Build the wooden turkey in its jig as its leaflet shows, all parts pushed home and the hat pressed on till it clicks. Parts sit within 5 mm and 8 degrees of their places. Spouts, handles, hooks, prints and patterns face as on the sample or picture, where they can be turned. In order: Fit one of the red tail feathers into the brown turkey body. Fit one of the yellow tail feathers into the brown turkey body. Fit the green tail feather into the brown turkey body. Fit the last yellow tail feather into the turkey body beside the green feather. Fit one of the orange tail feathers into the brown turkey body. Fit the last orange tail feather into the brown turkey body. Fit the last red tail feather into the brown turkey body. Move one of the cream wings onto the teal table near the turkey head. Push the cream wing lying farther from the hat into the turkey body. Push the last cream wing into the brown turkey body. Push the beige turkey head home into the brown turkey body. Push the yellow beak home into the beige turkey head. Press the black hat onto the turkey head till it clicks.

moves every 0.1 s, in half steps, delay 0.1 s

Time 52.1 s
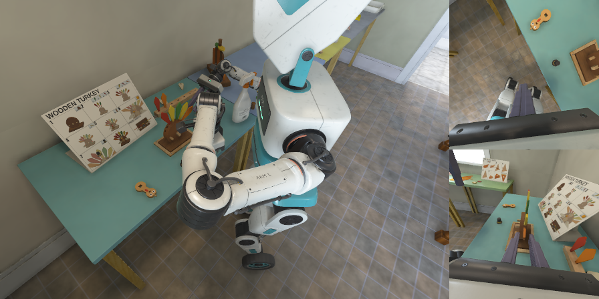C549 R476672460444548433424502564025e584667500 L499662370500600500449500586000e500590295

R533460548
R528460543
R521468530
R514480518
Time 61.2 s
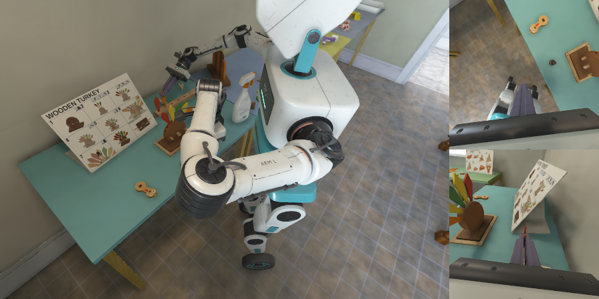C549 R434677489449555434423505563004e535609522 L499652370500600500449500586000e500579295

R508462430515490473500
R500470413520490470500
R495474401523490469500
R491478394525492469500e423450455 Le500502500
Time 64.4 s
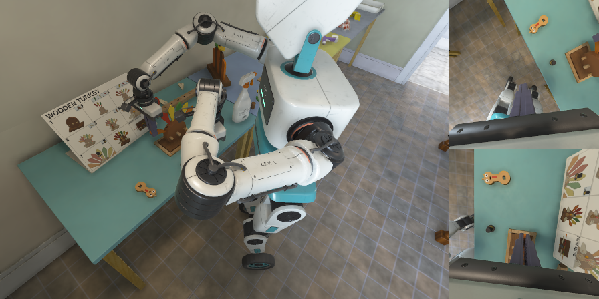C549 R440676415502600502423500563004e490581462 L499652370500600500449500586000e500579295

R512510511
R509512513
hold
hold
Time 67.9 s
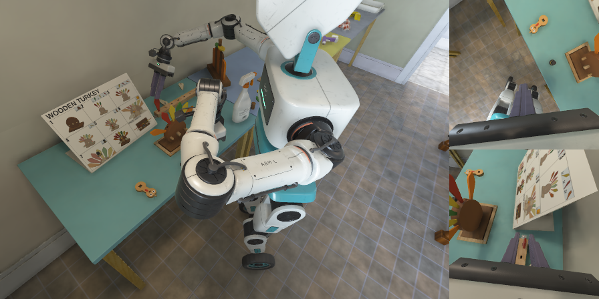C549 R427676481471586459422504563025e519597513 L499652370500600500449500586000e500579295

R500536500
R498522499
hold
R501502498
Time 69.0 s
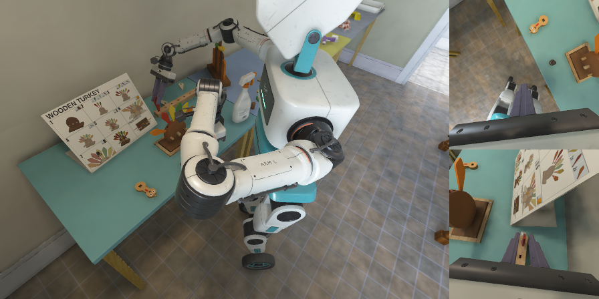C549 R427684482471586459423504563025e517600512 L499652370500600500449500586000e500579295

hold
hold
R500490500
R501478498
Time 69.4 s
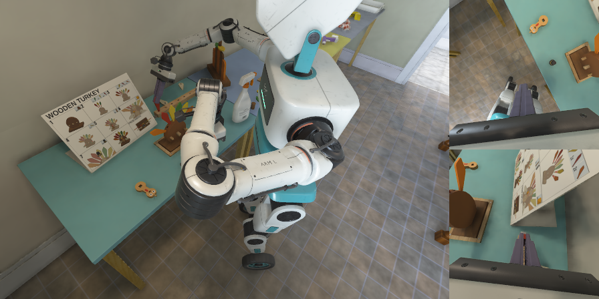C549 R427684482471586459423504563004e517600512 L499652370500600500449500586000e500579295

R504462486501498496500
R506452470504496493500
R515454434508490484500
R518462409514488477500
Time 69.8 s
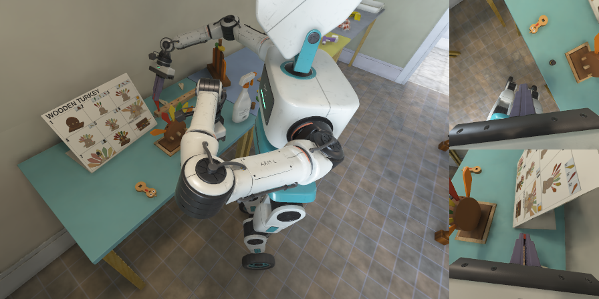C549 R428677479473588460422505562004e517596512 L499652370500600500449500586000e500579295

R520470394522488473500e439454434
R523472390527488474500e431448416
R523472388531490477500
R523472390534494482500
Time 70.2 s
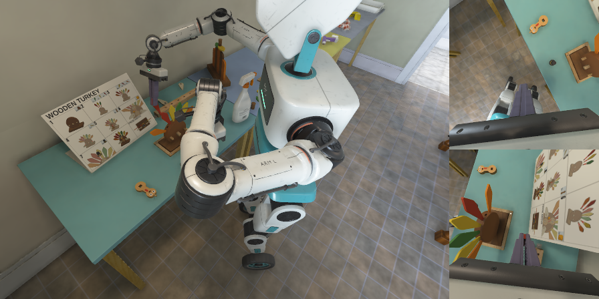C549 R432669457494596473418511556004e505587499 L499652370500600500449500586000e500579295

R523472390535498486500
R520472392532502488500
R518474399529506491500
R520478410525510492500
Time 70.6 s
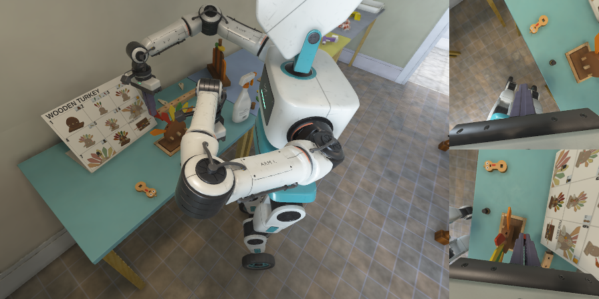C549 R437664435505600496418506556004e494579474 L499652370500600500449500586000e500579295

R517488434518510494500
R515498460509508496500
R510504486504504499500
R506508500
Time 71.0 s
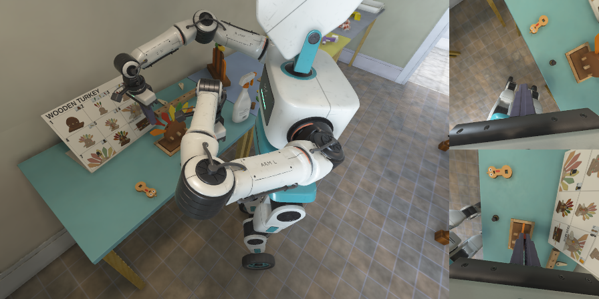C549 R441660418511599513422500563004e491578455 L499652370500600500449500586000e500579295

hold
hold
hold
R501502502
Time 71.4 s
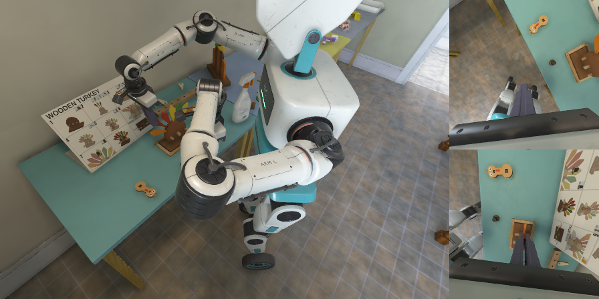C549 R442661417511599513423500563004e491578455 L499652370500600500449500586000e500579295

R503504503
R505506505
R506510508
R506512508e500498506
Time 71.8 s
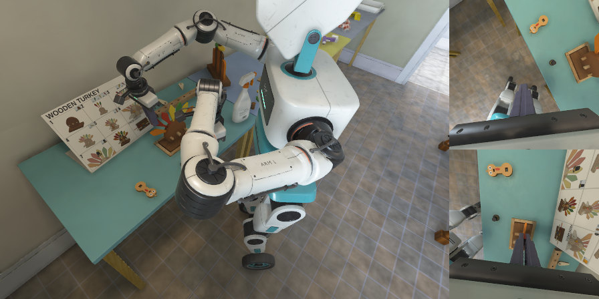C549 R443662418511599513423500563004e491578456 L499652370500600500449500586000e500579295

R506514510e500498506
R510516511e499500510
R513522514501500498500e501502513
R512522516
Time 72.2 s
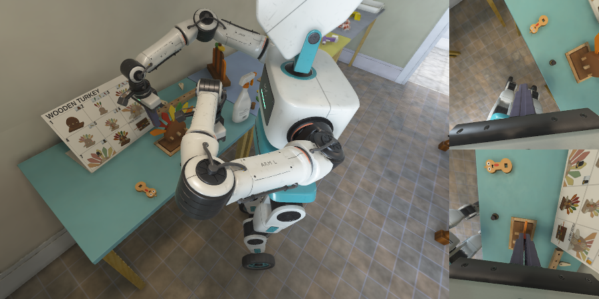C549 R444665420510599513423500563004e491577459 L499652370500600500449500586000e500579295

R511520513
R508514510
R510518511501500498500
hold
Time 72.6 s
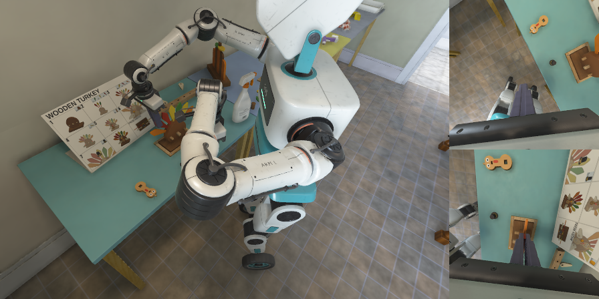C549 R445667421510599513423500563004e491577461 L499652369500600500449500586000e500579295

hold
R508514508
R506512508
R505506505
R503502503502500499521
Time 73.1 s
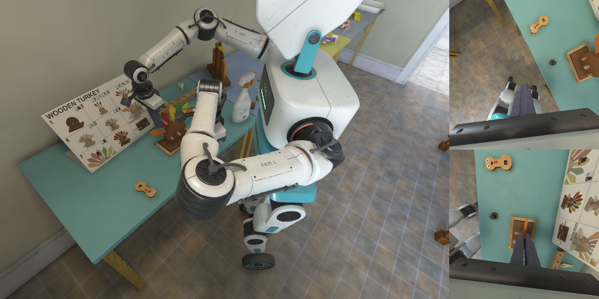C549 R445667422510599512423500563004e491577461 L499652369500600500449500586000e500579295

R502502501
hold
R501500502501500498500
R498498499
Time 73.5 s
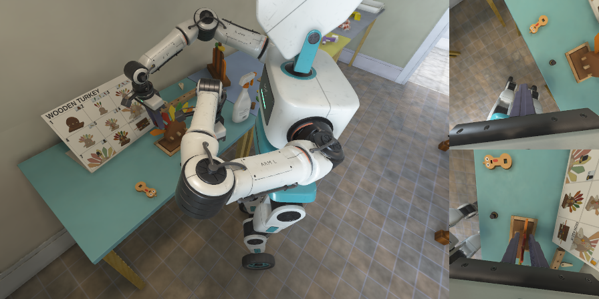C549 R445668422511599513423500563025e491578461 L499652370500600500450500586000e500579295

R496490493
R491480487
R480464482500502500500
R469454484501506502500
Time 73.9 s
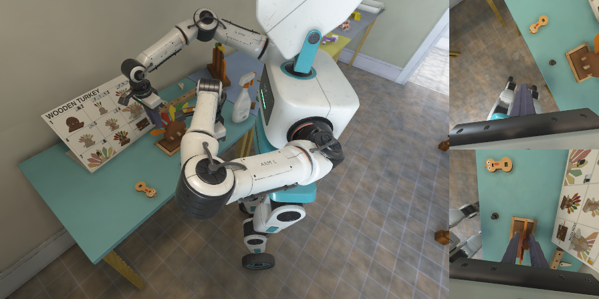C549 R444664420511599513423500564025e491577459 L499652370500600500449500586000e500579295

R463454509500518506500
R463464540499528510527
R467484572499538512500
R472502592499544512500
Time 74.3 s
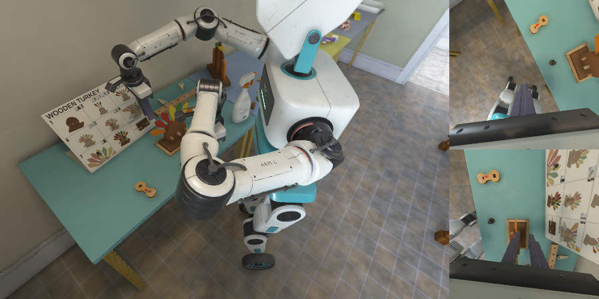C549 R436656424508599511434497575025e492576457 L499652370500600500449500586000e500579295

R479520602499546510500e513510578
R487532604497546510500
R493542604496546509500
R496544602496546509500e523526578
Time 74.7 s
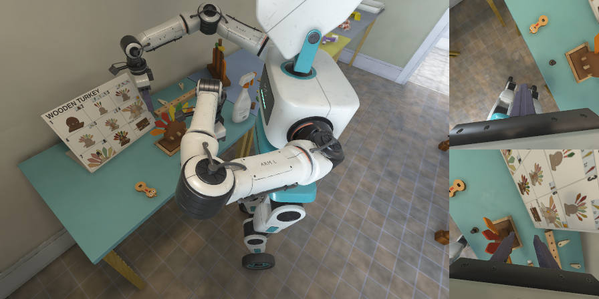C549 R432661447503600508465494594052e494577473 L499652370500600500449500586000e500579295

R497546598496546509500e524532573
R499550599496546509500e526532567
R501552599497546510500e529536563
R501554598497546510500
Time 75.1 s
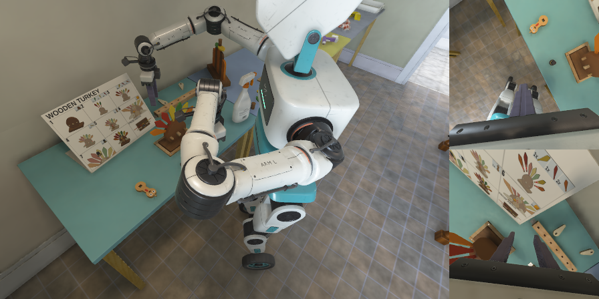C549 R431671469498600504501497600052e500583490 L499652370500600500449500586000e500579295

R501556598499544512500
R501556598501544513500
R504558594503542513500e531536541
R504556588504540516500
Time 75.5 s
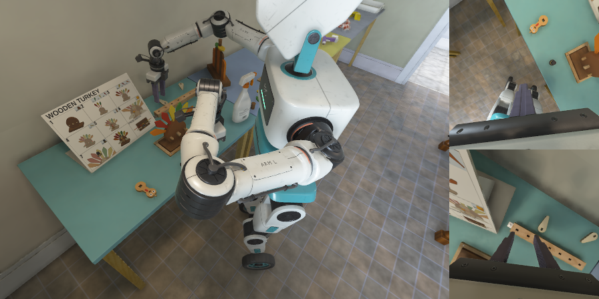C549 R432684491491599505535499594052e506590501 L499652370500600500449500586000e500579295

R504552571505532514500
R503544552505524512500
R500530531504514507500
R501518513503506503500
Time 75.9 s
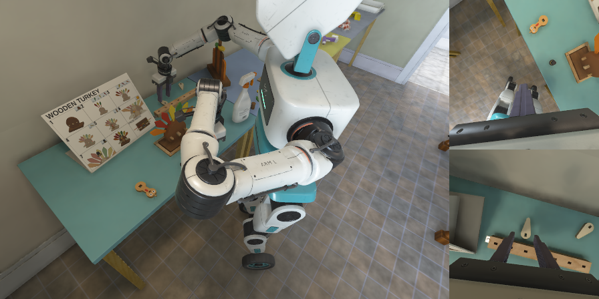C549 R432695505483598511555500584052e511596507 L499652370500600500449500586000e500579295

R501508504
hold
hold
R498508499
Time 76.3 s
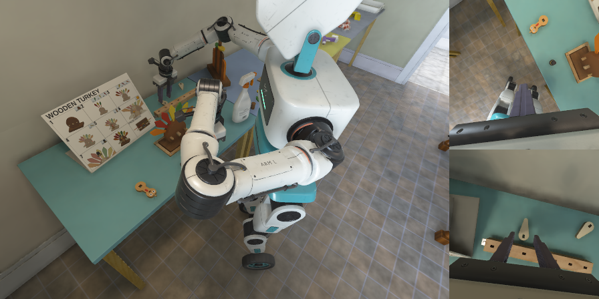C549 R433696506483598512556500583052e511597507 L499652370500600500449500586000e500579295

R496516501
R493526502
R493532504
R495528503
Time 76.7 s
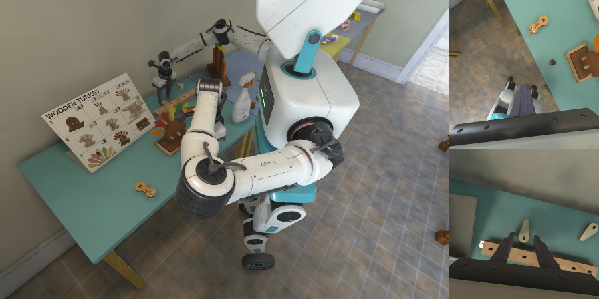C549 R431700506483598512556500583052e510599506 L499652370500600500449500586000e500579295

R497518503
R499508502
R500502500
hold
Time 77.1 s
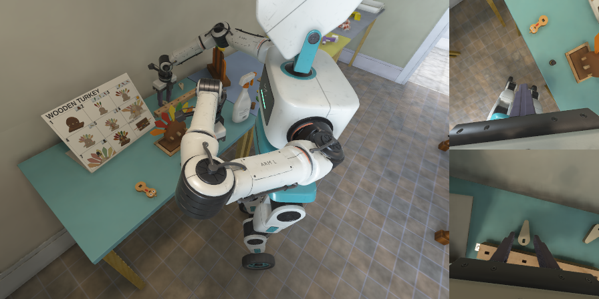C549 R431704507483598512556500583052e509602504 L499652370500600500449500586000e500579295

R500500500500500500460
R500500500500500500460
R500500500500500500460
hold
R500500500500500500460
R500500500500500500490
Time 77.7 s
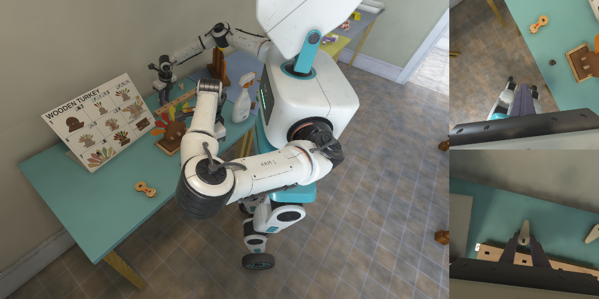C549 R431704507483598512556500583031e509602504 L499652370500600500449500586000e500579295

R500500500500500500490
R500494500500500500490
R500488500
R500480500
R500474500
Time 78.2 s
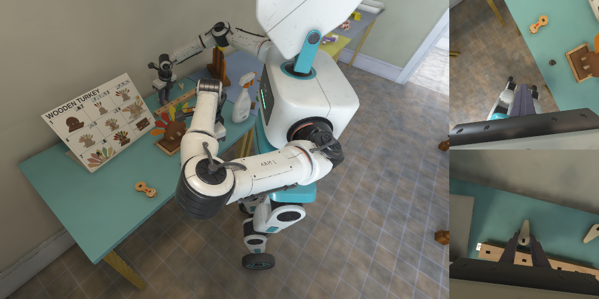C549 R431702507483598512556500583030e509602504 L499652370500600500449500586000e500579295

R500478500
R500484500
hold
R500498500
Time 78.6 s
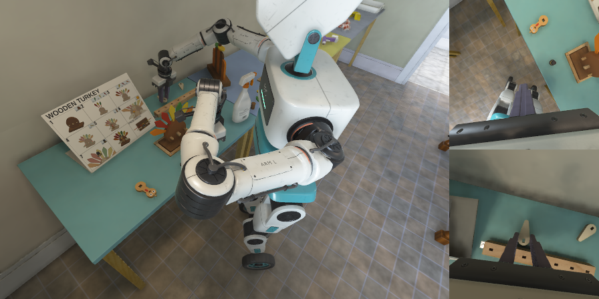C549 R431698507483598512556500583030e510599506 L499652370500600500449500586000e500579295

hold
hold
R500484492495498503500
R499466481488498507500
R499438463480494513500
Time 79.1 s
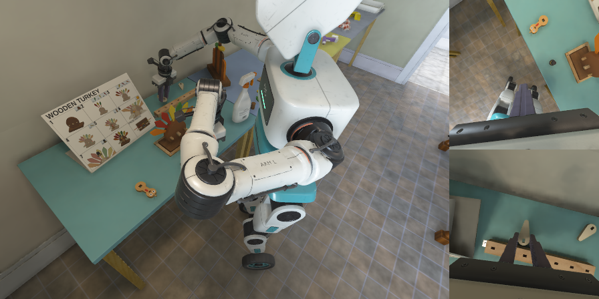C549 R431695506481598509555503583030e511598507 L499652370500600500449500586000e500579295

R500418446475490516500
R498408429477482517500
R499410419484474514500
R499414411494468515500e520468509
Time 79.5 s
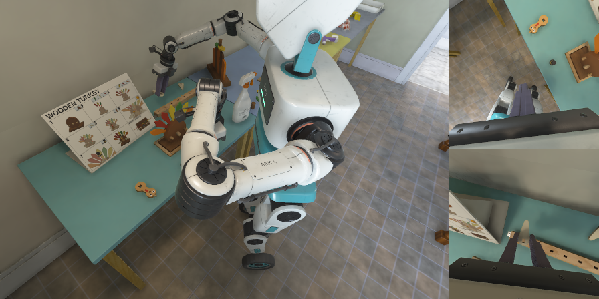C549 R431680495470595493547521586030e521593515 L499652370500600500449500586000e500579295

R500422407500464515500
R501432403507460514500
R499440401511458513500
R500446399515458514500
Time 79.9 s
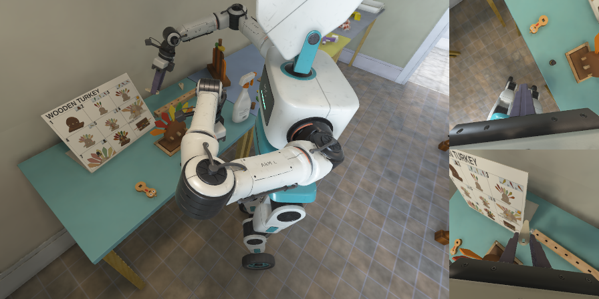C549 R431661472462591483516524596030e523587515 L499652370500600500449500586000e500579295

R503454395519456515500
R504462391519458515500e467468467
R504470389519458515500e465468462
R507480388518460517500e462474457
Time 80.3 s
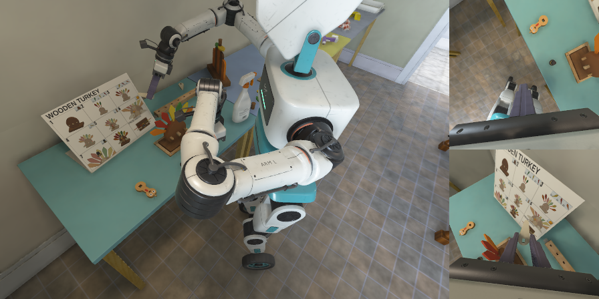C549 R431651448458589483482510598030e517581510 L499652370500600500449500586000e500579295

R512492385516462517500e458476448
R516504384515466514500e455484443
R518516385512470511500e453492436
R523532388509476506500
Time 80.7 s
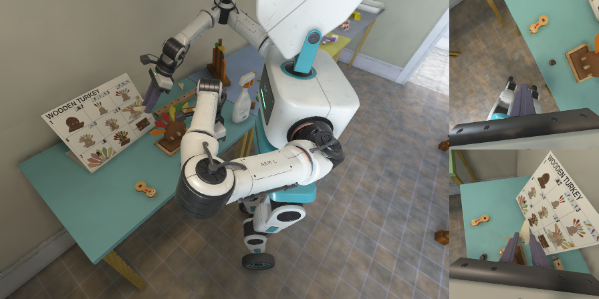C549 R434650423452586482455494589030e508576498 L499652370500600500449500586000e500579295

R527546396508482502500
R533560405505488495500
R537574415503494488500
R542586426503498482500e464534426
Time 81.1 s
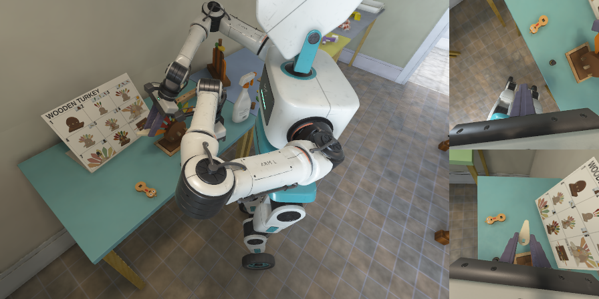C549 R441662400455588481444489582030e497577482 L499652370500600500449500586000e500579295

R545594437504502478500e468540425
R546598450505508474500e473552429
R543600462505510472500e480558435
R536594474504508476500
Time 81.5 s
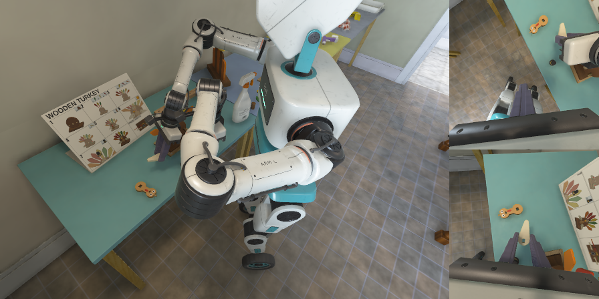C549 R451683387471595486446496584030e490587465 L499652370500600500449500586000e500579295

R526584486505506483500
R514568493503504490500
R505552497
R500534500
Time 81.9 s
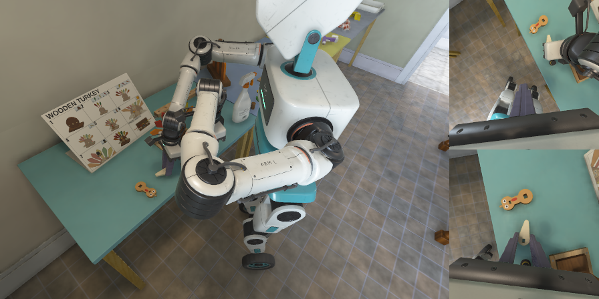C549 R456700384482598490449500586030e488599456 L499652370500600500449500586000e500579295

R500518500500500500522
R500506500
hold
hold
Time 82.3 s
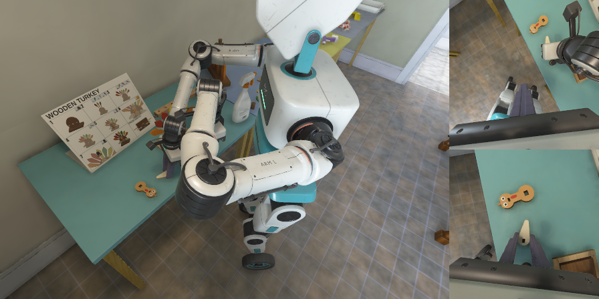C549 R456704384482598490449500586030e488602454 L499652370500600500449500586000e500579295

hold
hold
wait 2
R500488500
R504474501499502498500
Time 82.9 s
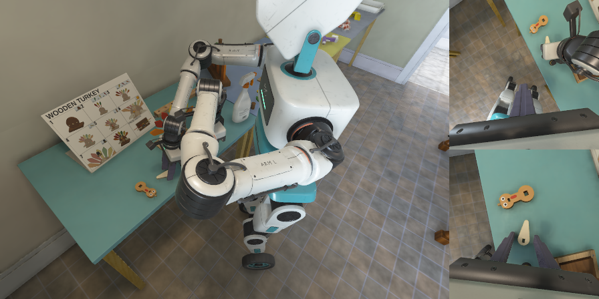C549 R456703384482598490449500586052e488602454 L499652370500600500449500586000e500579295

R515452506496508493500
R531434514491516485500
R547424527488526476500
R560424540483536469500
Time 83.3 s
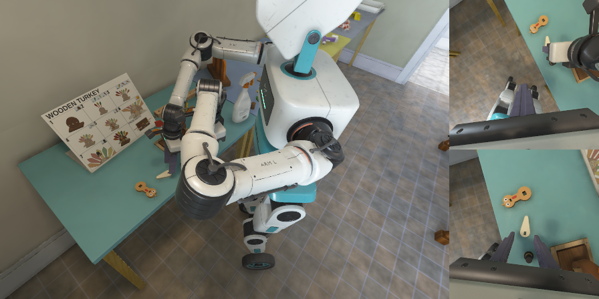C549 R460691387489598486458508590052e488597460 L499652370500600500449500586000e500579295

R560426553484540465500
R555430566487542462500e532476591
R549436575492544461500
R545440582493546463535
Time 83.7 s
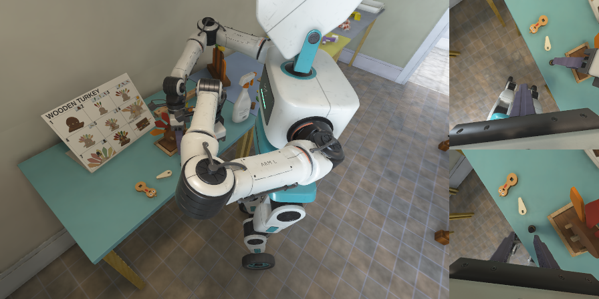C549 R473675399508597476492525597052e494590480 L499652370500600500449500586000e500579295

R538444591497546464500
R532448597501546465500
R527450600505546466500
R526456604507546467500
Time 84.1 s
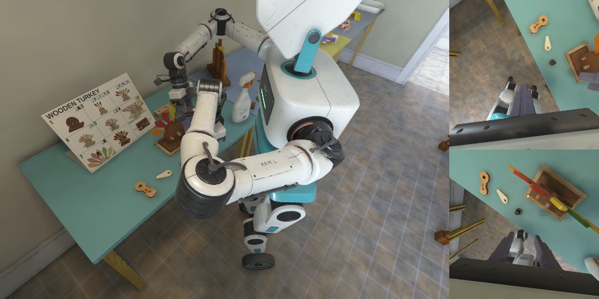C549 R480663419522592469532524592067e505588500 L499652370500600500449500586000e500579295

R522460607508546469500
R517464610512548470500e563488550
R512468613515548473500
R507472614517548475500
